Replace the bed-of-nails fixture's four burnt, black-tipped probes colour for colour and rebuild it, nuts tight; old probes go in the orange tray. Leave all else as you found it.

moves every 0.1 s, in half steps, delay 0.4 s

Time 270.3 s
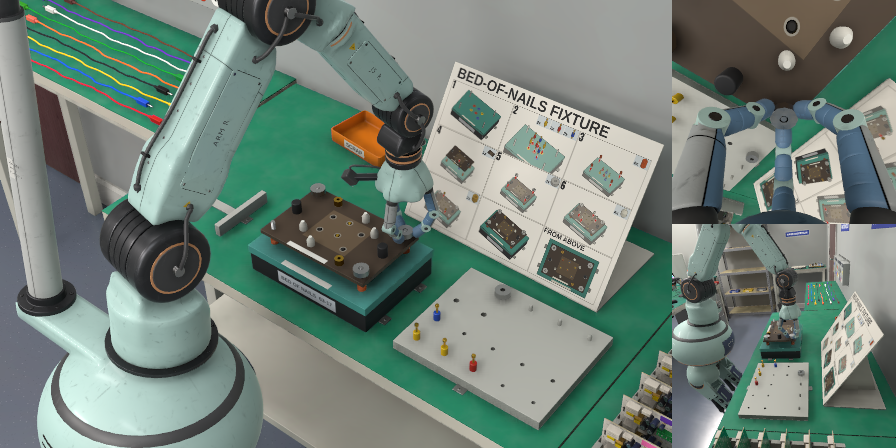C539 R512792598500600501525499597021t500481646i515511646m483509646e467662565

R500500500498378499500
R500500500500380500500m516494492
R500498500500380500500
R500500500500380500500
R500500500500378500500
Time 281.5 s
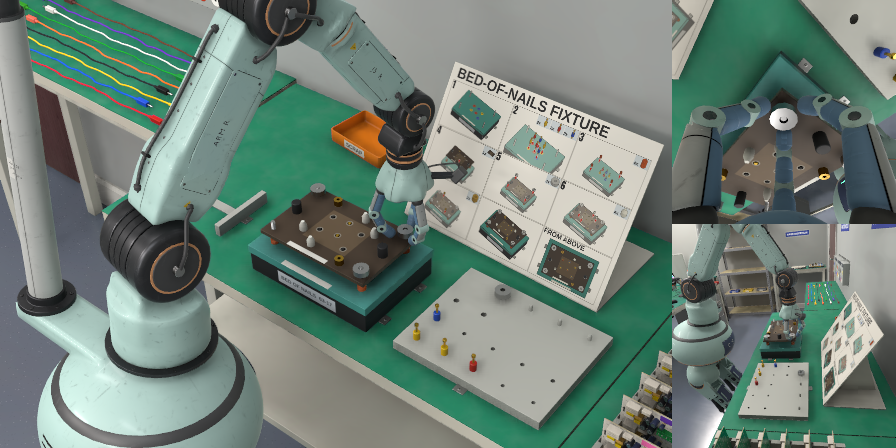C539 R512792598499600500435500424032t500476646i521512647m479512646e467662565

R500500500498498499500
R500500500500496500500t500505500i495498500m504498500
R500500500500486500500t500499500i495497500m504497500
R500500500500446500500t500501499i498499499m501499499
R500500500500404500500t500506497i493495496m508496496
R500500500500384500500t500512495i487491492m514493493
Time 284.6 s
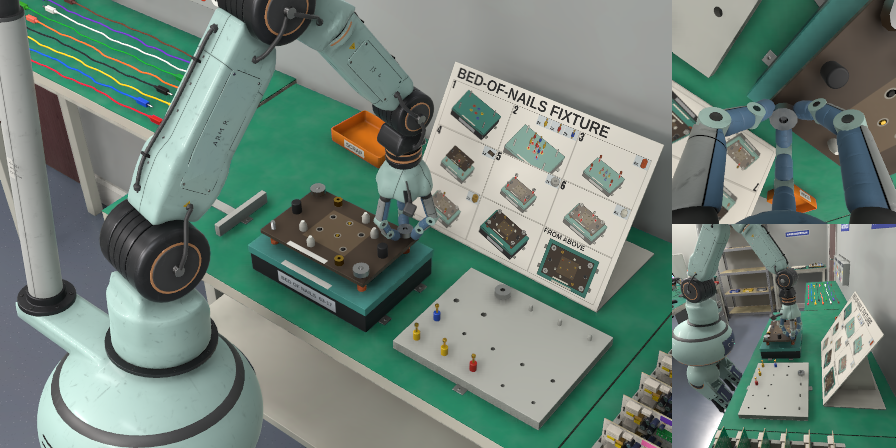C539 R512792598500600500403500525020t500481646i515511646m484509646e467662565

R502500501500496500500
hold
Rt500510496i490490494m510494495
R500500500500506500500t500503499i496496498m503498499
R500500500500518500500t500499500i501500500m499500500
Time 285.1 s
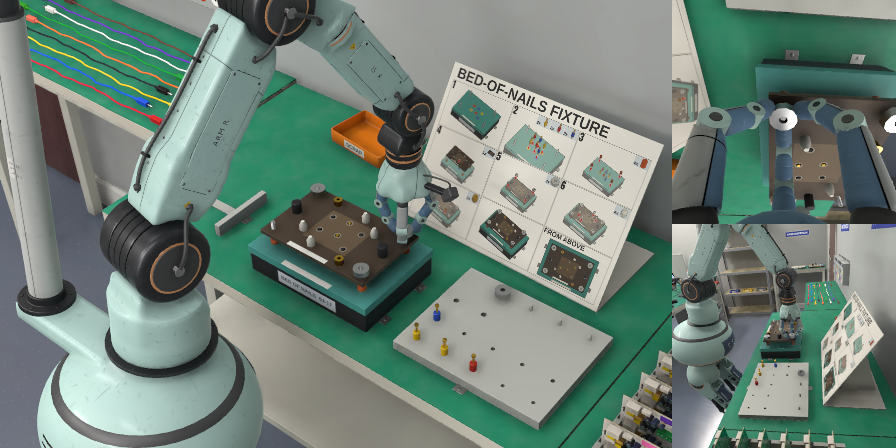C539 R512792598500600500408500461021t500481646i515511646m484509646e467662565

R502500501500556500500t500497500i503502500m497501500
R503500500500594500500t500497500m497501500
R500500500500612500500
R498500499500616500500
R500500500500614500500
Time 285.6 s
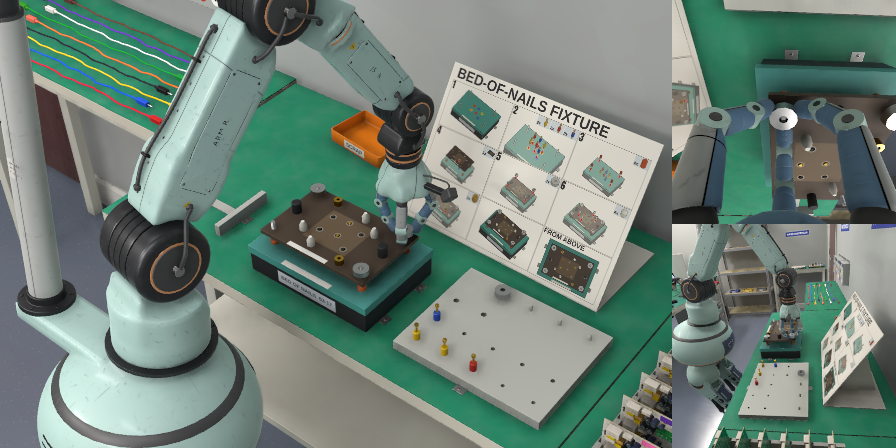C539 R512791598500600500402500479025t500479646i517511647m483511646e467662565

R500500500500616500500i502500500
R500500500500616500500t500499500m499501500
R500500500500616500500i502500500
R500500500500616500500i502500500m499501500
R500500500500616500500
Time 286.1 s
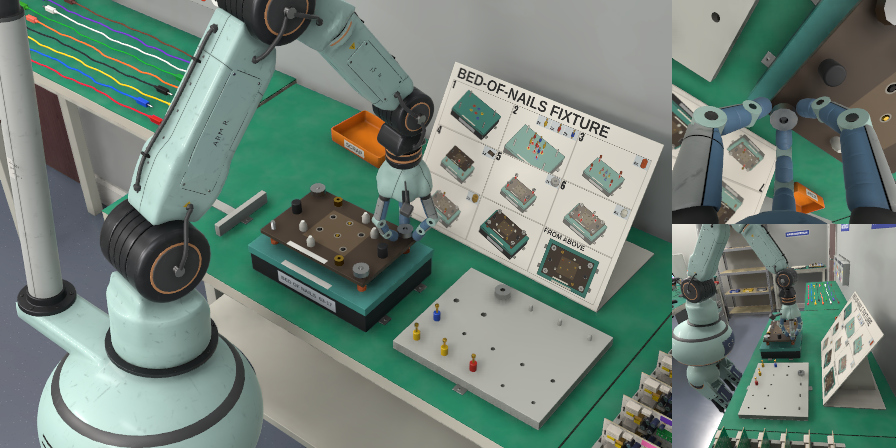C539 R512791598500600500427500568028t500477646i518513647m481511646e467662565

R500500500500616500500m499500500
R500500500500614500500
R500500500503616500500
R500500500503618500500
R500500500500616500500
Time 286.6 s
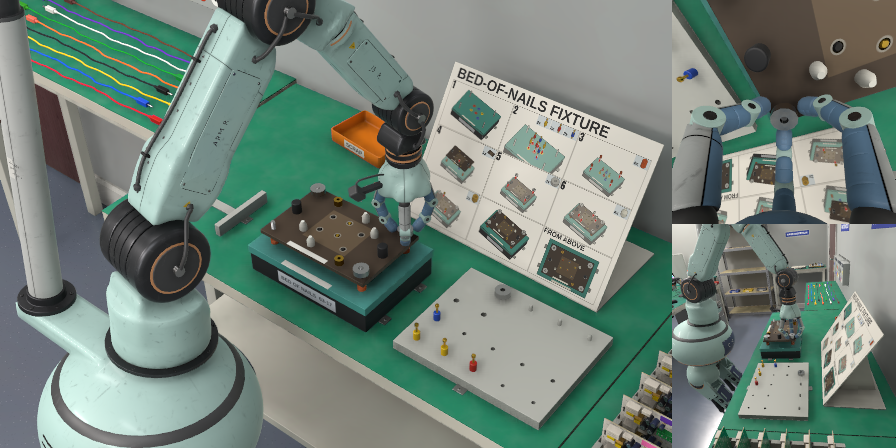C539 R512791598500600500536500593032t500476646i521512647m480512646e467662565

R500500500500616500500
R500500500500616500500
R500500500500616500500
R500500500500618500500
R500500500500616500500
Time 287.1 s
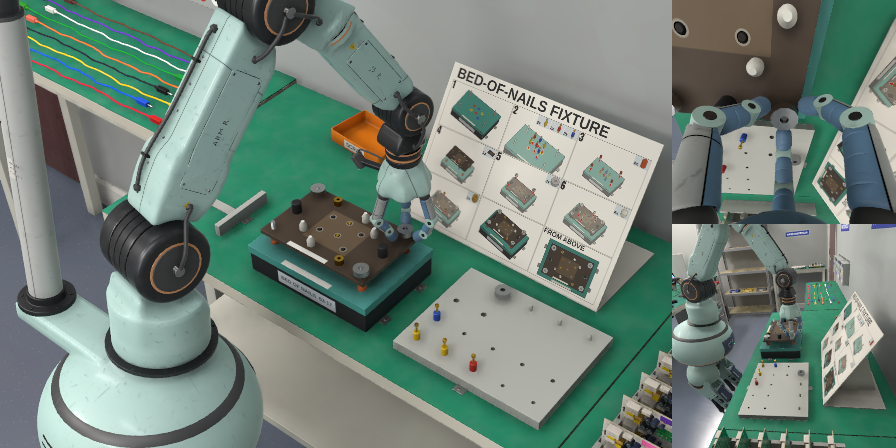C539 R512791598500600500597500523032t500476646i521512647m479512646e467662565

R500500500501618498500
R500500500501608498500
R500500500500568500500
R500500500500524500500
hold
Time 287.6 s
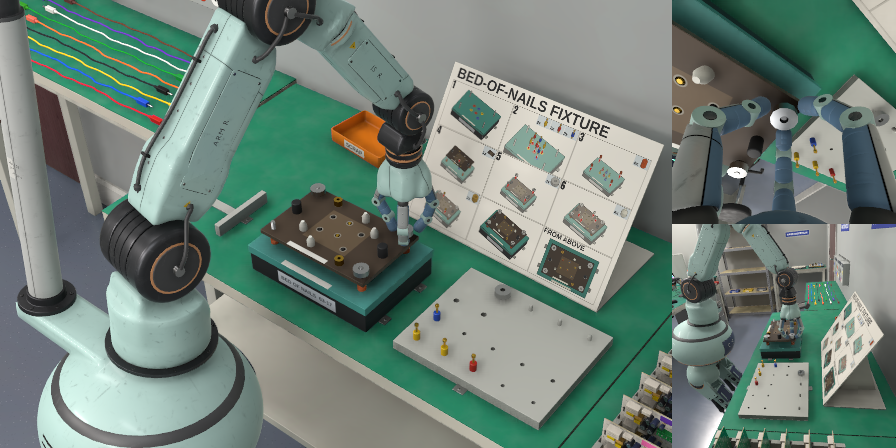C539 R512791598500600499566500425032t500476646i521512647m479512646e467662565

hold
Rt500505500i496497500m504498500
R500500500500498500500
R500500500500494500500i496497500
R500500500500486500500t500502500i495497500m504498500
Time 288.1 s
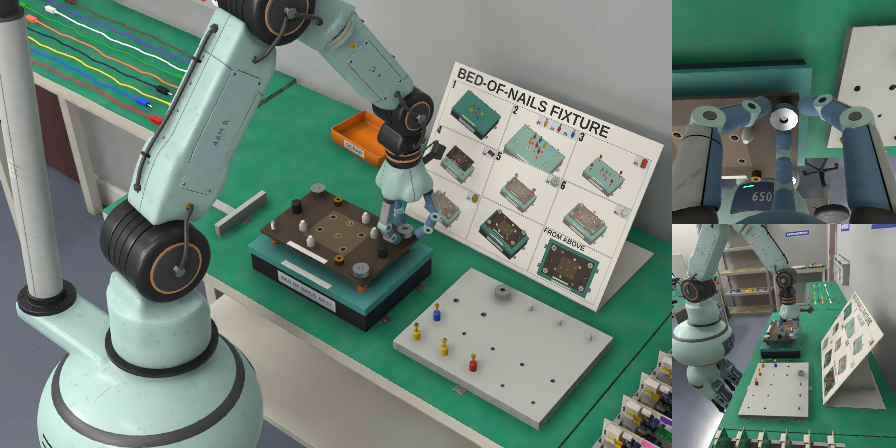C539 R512791598500600500530500405032t500476646i521512647m479512646e467662565

R500500500500448500500t500502499i498499499m502499499
R500500500500408500500t500505498i494496497m506497498
R500500500499388502500t500507497i492494495m508496496
R500500500499382502500
R500500500500382500500i493494496
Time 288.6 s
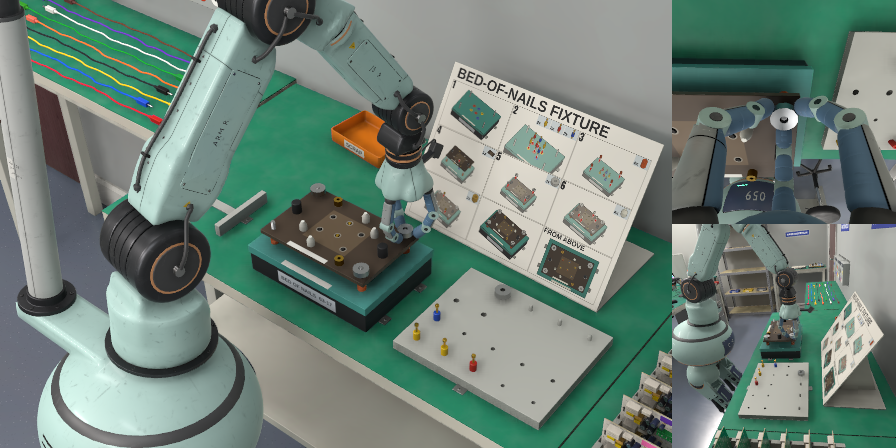C539 R512791598500600500547500412024t500480647i517511647m482510647e467662565

R498500499500384500500
R500498500500384500500
R500498500500384500500
R500500500500384500500
R500500500500384500500
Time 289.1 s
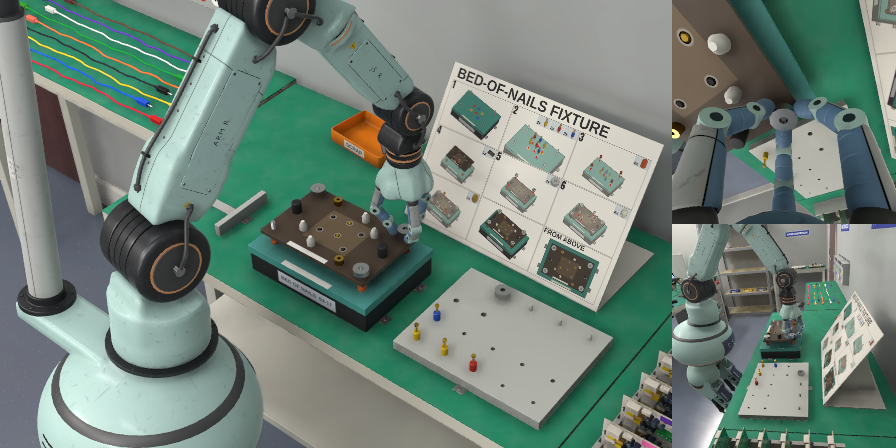C539 R512792598500600500600500498022t500481646i516510646m483510646e467662565

R500498500500384500500
R500498500498384499500i494493497
R500500500498382499500
R500500500500382500500
R501500498500382500500
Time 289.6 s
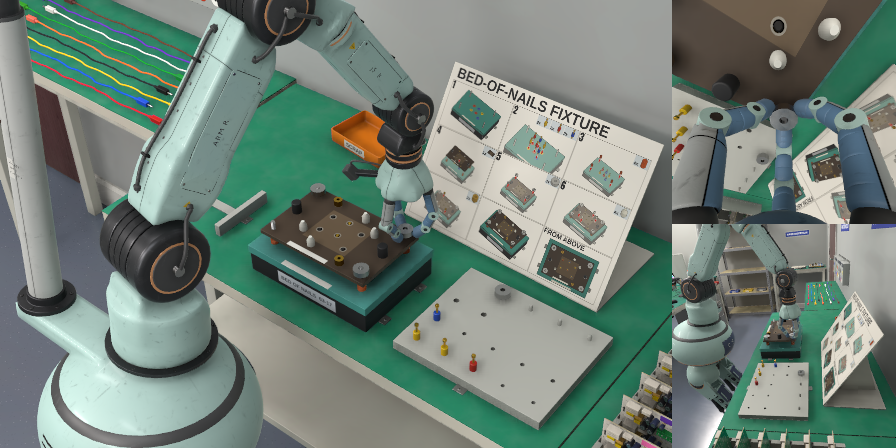C539 R512791598500600500539500592022t500481646i516510646m483510646e467662565

R500500500498384499500
R500498500498384499500
R500498500499384502500
R500500500499382502500i493494496m505495497
R500500500500382500500
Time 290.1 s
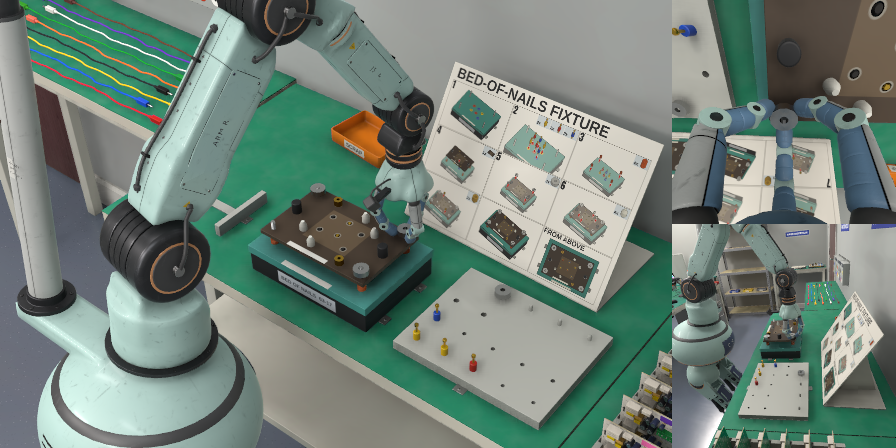C539 R512791598500600500437500577022t500481646i517510647m484510646e467662565

R500500500500384500500
R500500500500394500500
R500498500500432500500
R500494500500476500500
hold
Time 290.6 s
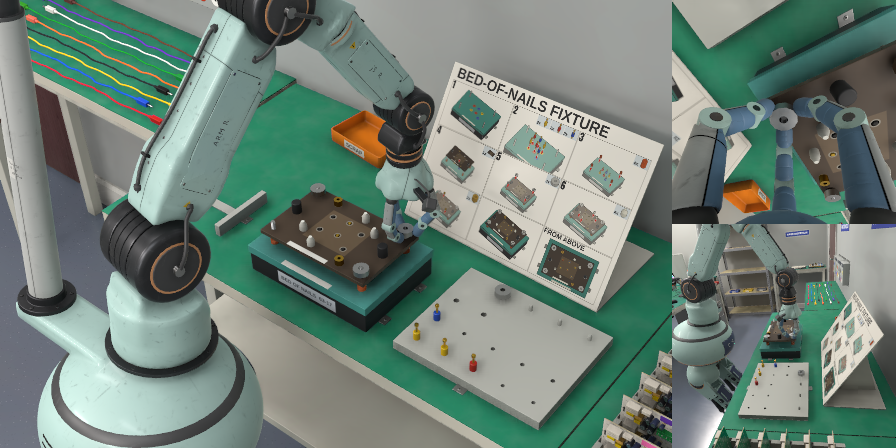C539 R512791598500600500402500480022t500481646i517509646m484510646e467662565

hold
hold
R500494500
R500486500
R500480500
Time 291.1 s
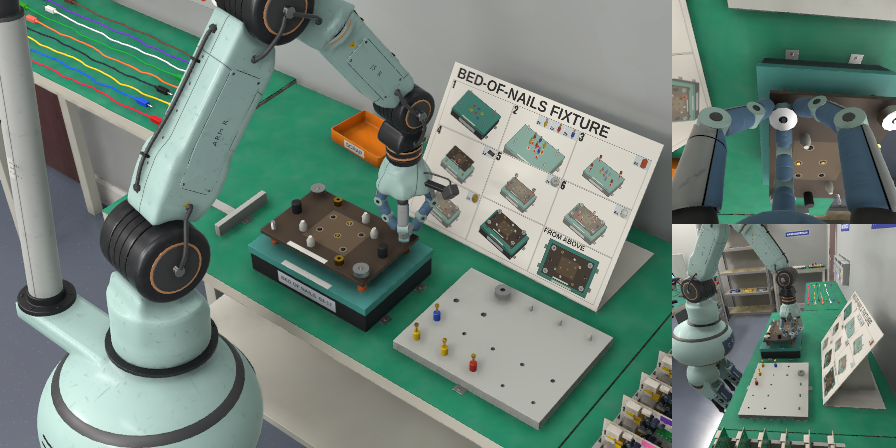C539 R512791598500600500408500461022t500481646i517509646m484509646e466662565

R502474497500502500500
R512468491500516500500
R527466485500534500500m504495497
R548478474500560500500
R567496463500580500500
R575512459500596500500
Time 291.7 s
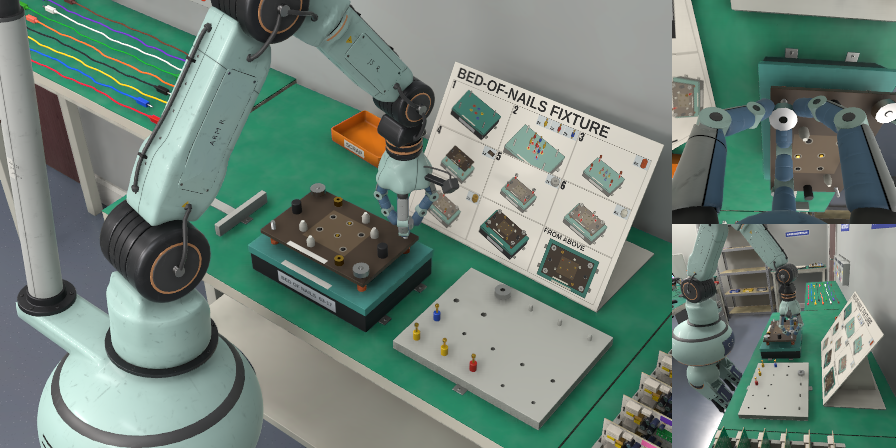C539 R513786598500600500407500463022t500481646i517509646m484509646e464659562

R572520459500606500500
R568522461498608499500
R567524463498610499500
R564528463498610499500
R564530463500610500500
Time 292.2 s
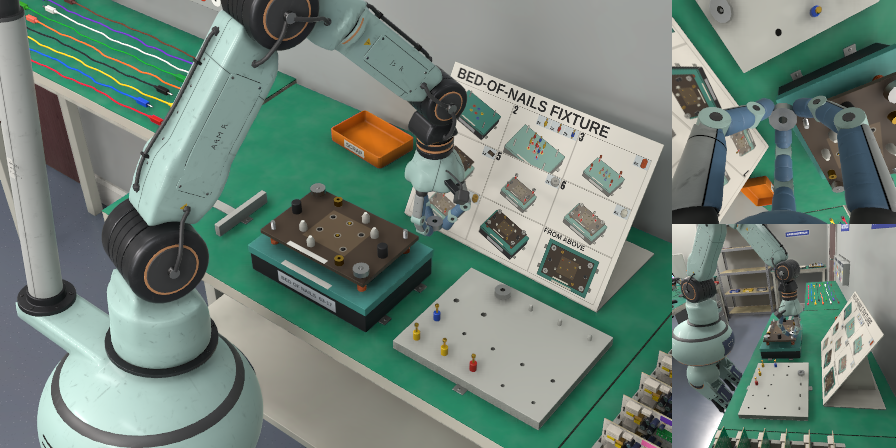C539 R528784590499600500405499531022t500480646i517509646m483509645e472663560

R564530463501610498500
R567532463500608497500
R571538461498606499500
R568544461500600500500
R552548469501578498500
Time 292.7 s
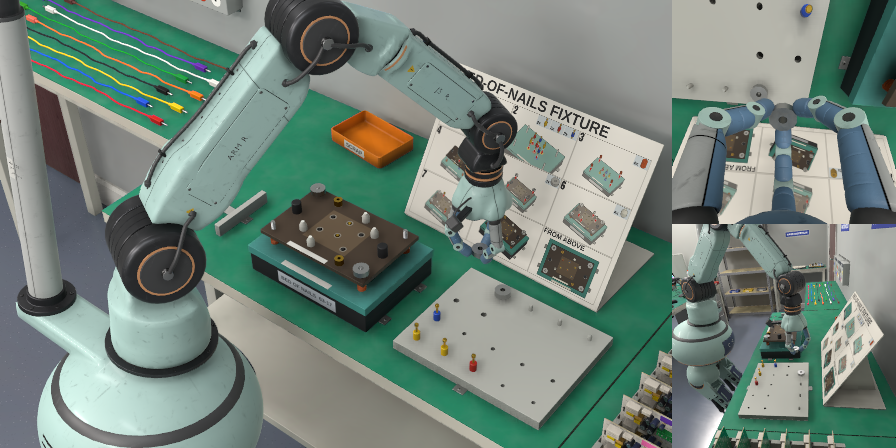C539 R546791580499600500477500597022t500480646i517509646m483509645e485673557

R533548480500554497500
R516540492500528497500
R504530498
R500522500
R500520500
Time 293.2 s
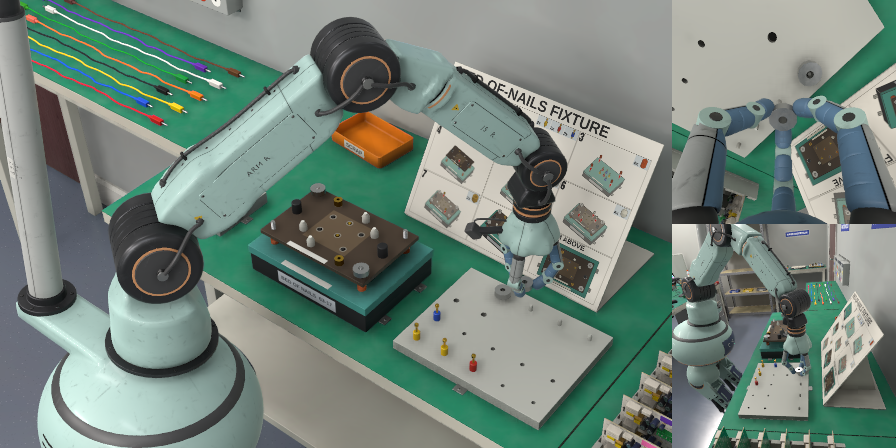C539 R562802570499600500558500581022t500480646i517509646m483509645e497686554

R500514500
R500510500
hold
Rt500508497i494495497m504496499
hold
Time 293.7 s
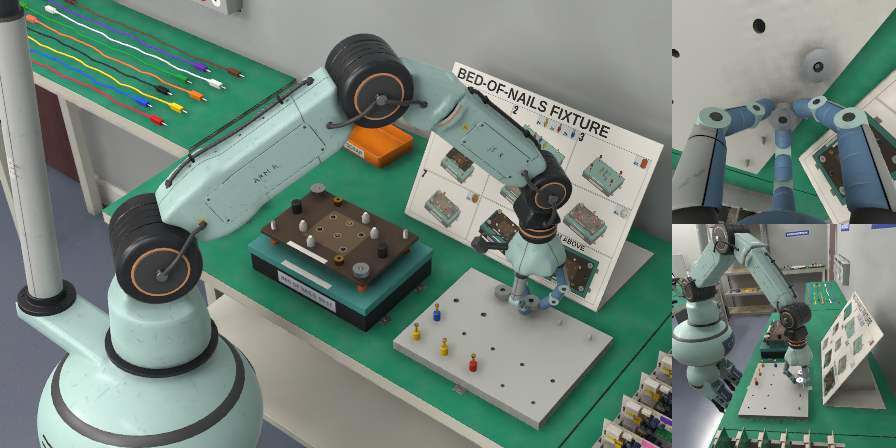C539 R563810570500600500565500576022t500480646i517509646m483509645e500690555

hold
Rt500504499i497497499m502498499
R500500500500502500500t500499500i500499500m500500499
Rt500498500i502501500m498501499
R500498500500502500500t500496500i504502500m496502500
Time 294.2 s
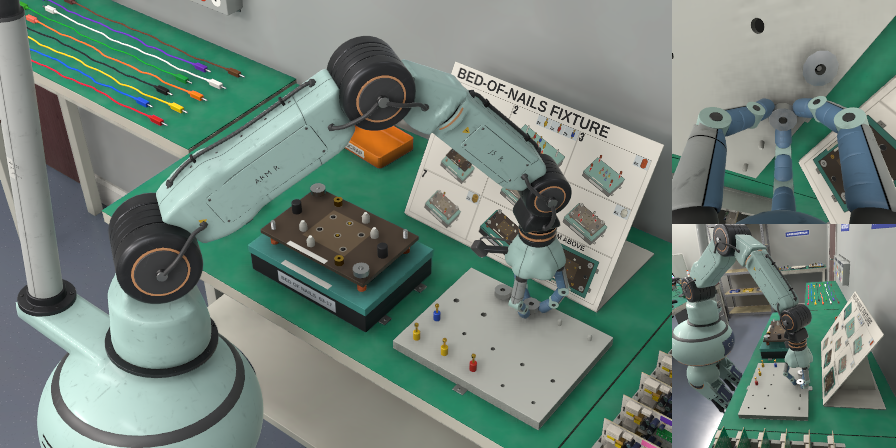C539 R563811570500600500564500576022t500481646i517509646m483509646e500690555

R500488500t500494500i505503500m495503500
R497476500500502500500
R493462502500508500500t500497500
R485450509500518500500m499501501
R462442526499534502500
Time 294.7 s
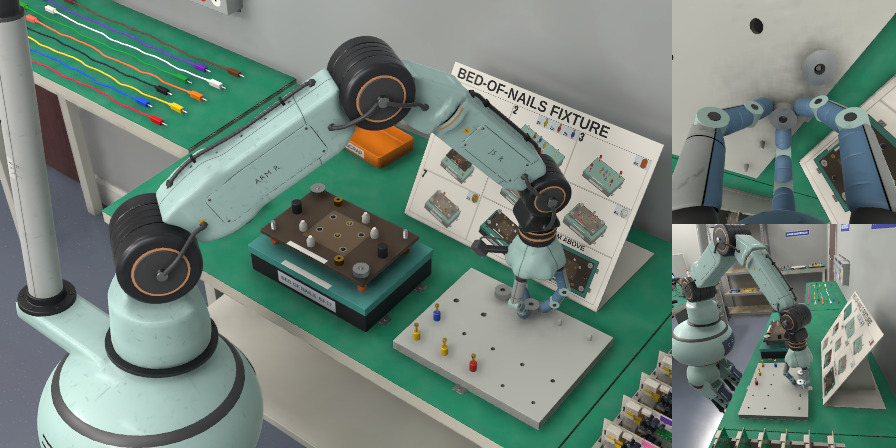C539 R563810570500600500566500575029t500477647i519511646m480510646e499689555

R439436544500548500500
R418440558500564500500
R407446565502576501500
R403454567502586501500
R402460568500592503500
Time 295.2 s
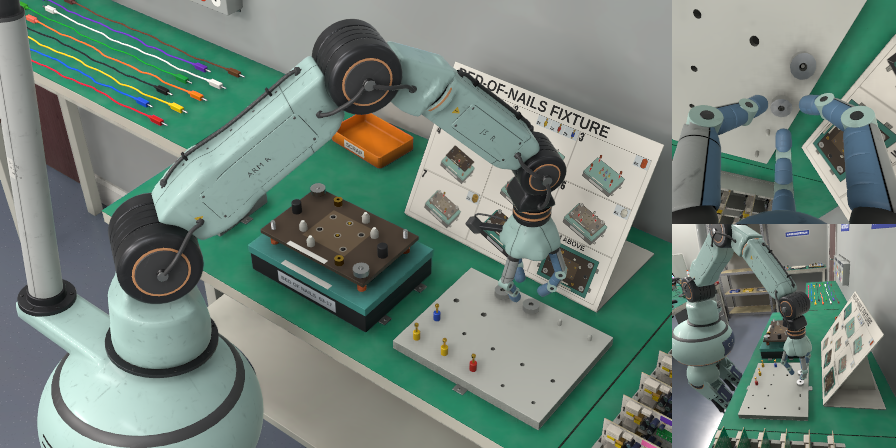C539 R556796575501600500582500558037t500473647i523513647m477513647e490678556

R399468569500596503500
R397474572502600501500
R395482573502600501500
R397492572502600501500
R394498572502600501500
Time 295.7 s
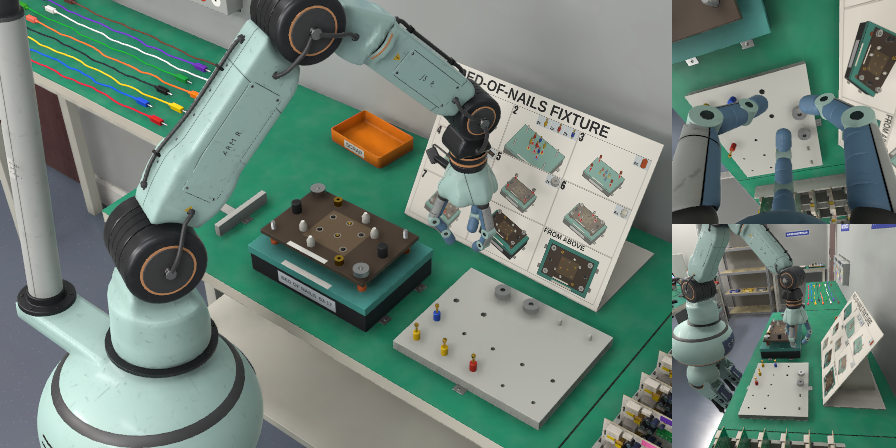C539 R532785591500600500600499490037t500473647i523513647m477513647e472664561

R393498574502596501500
R394500572502590501500
R397500572502584501500
R401506570502572501500
R411512563502558501500
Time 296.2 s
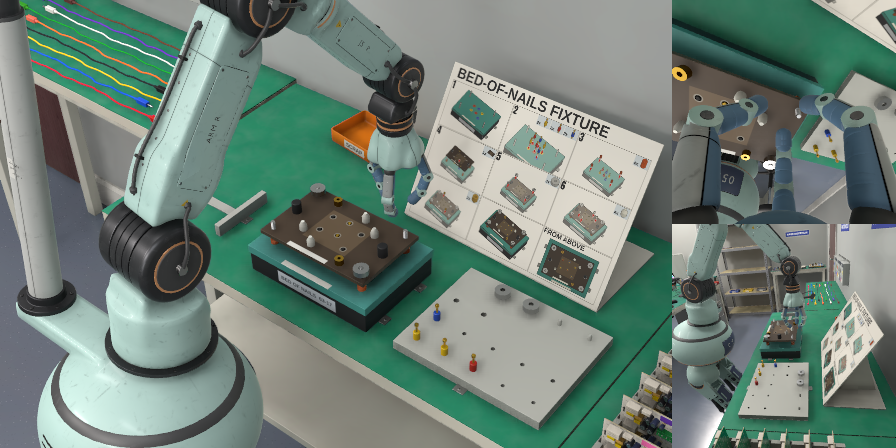C539 R504781610501600500552499415037t500473647i523513647m477513647e457658567

R436522544502542501500
R461532528502528501500
R483536512500514503500
R495532504
R500524500
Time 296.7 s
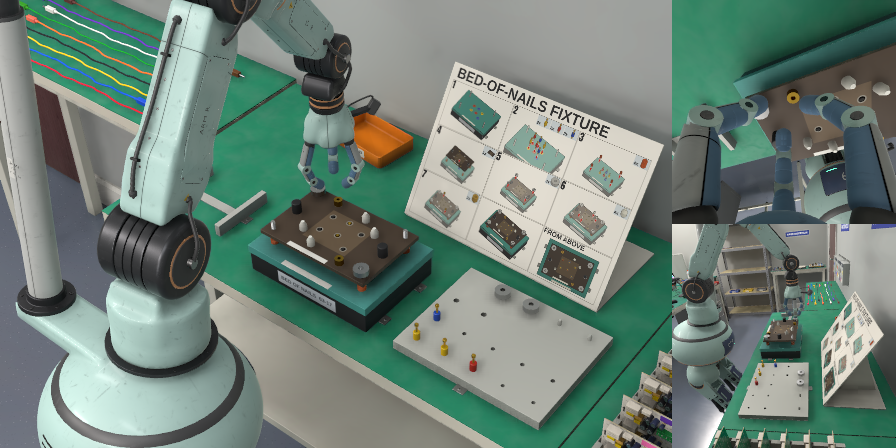C539 R478783628501600500490500401037t500473647i523513647m477513647e449659574

R501516498
hold
R500502500
hold
hold
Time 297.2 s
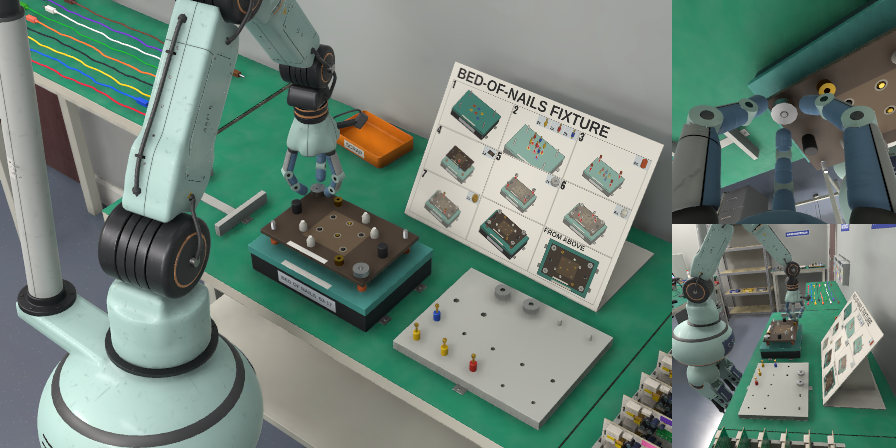C539 R474791631500600500480500402037t500473647i523513647m477513647e451662579

R500500500500498500500t500506500i495498500m505498500
hold
R500502500500498500500t500506500i495497500m505497500
R500502500500498500500t500506500i495497500m505497500
R500500500500496500500t500506500i495497500m505497500
R500500500500488500500t500501500i500500499m505497500
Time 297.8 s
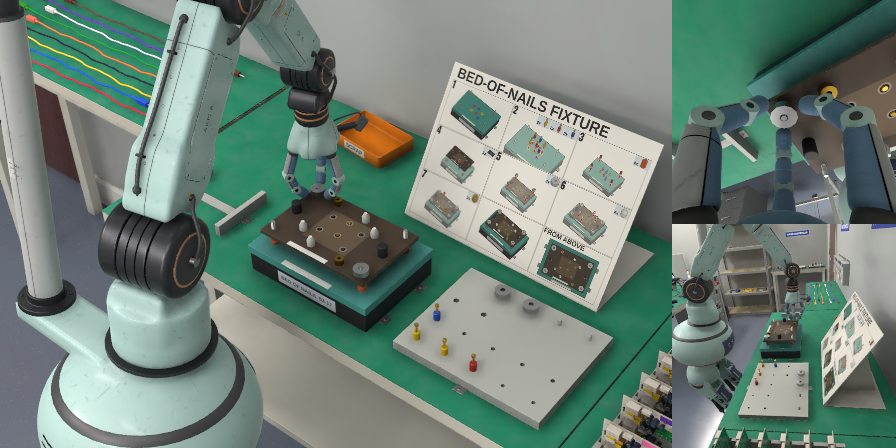C539 R474792631500600500481500402030t500477647i520512647m480512647e451663579

R500500500500448500500t500505497i493496496m507496496
R500500500500404500500t500510495i488492493m512493493
R500500500500384500500t500511495m513494493
R500500500500380500500t500512494i487491493m515494492
R500500500500378500500t500513494i486491492m516493491
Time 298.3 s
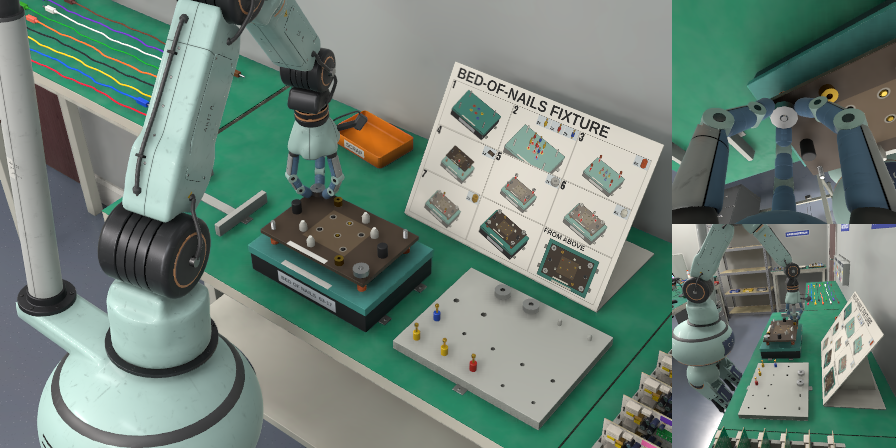C539 R474792631500600500499500400023t500480648i517511647m483509648e451663579

R500498500500380500500t500514493i484490491m518492490
R501498498500380500500t500513494
R501498498500380500500
R501498498500378500500i484490492
R500498500500380500500
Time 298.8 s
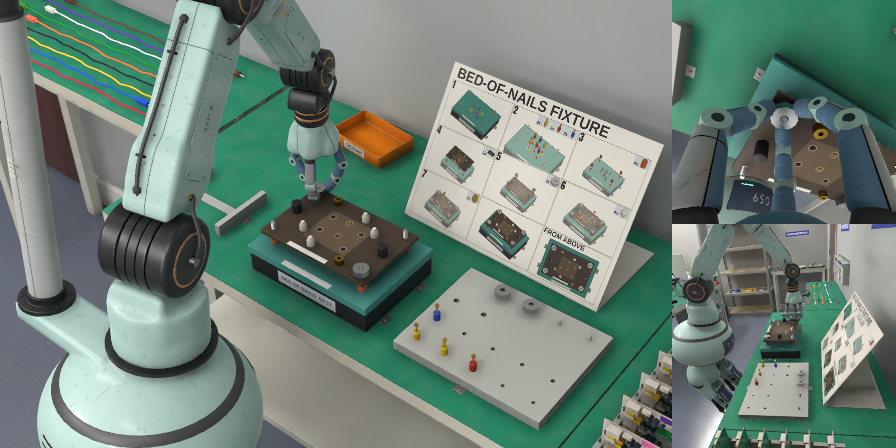C539 R474792631500600500589500454021t500482646i516510646m483509647e451663579

R500498500500382500500
R502498501498382499500
R502498501498378499500
R502498501500378500500
R502498501500380500500
